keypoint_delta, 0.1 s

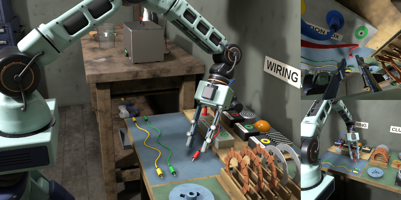R 136 470 771, -34 83 -45, 80 1 -59, 37. Base. Camera 516, 0 39 92, 100 1 0

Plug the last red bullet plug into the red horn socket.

R499515493511500496492500509
